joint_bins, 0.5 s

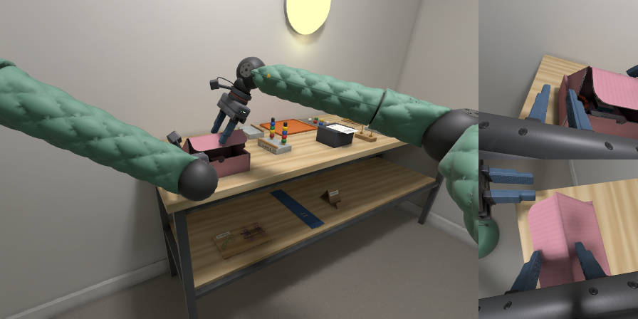R joints 100 35 -84 88 -66 78 -59, 852 -45 148, 0 49 -87, 92 34 19, 54. L joints 125 24 -127 125 -147 95 128, 777 77 107, 94 30 -17, 31 -95 4, 26. Torso joints 444. Base. Head -8 24. Camera 154 -14 386, 90 -12 -42, -14 -99 0

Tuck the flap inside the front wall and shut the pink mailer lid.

128 128 128 127 128 129 128 125 137 158 138 107 175 43 68 73 126 128 128 128 128 128
